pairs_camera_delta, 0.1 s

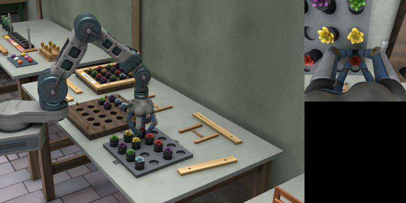R -47 125 1756, -1 91 42, 18 -41 89, 34, tips 0 -26 159, 25 0 159, 0 27 158, -28 0 158. Base. Camera 894, 1 -91 -42

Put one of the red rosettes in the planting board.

position x=+0 y=+0 z=+0 grip=-15 thumb thumb_x=+0 thumb_y=+6 thumb_z=-4 index index_x=-9 index_y=+0 index_z=-5 middle middle_x=+0 middle_y=-8 middle_z=-4 ring ring_x=+9 ring_y=+0 ring_z=-4
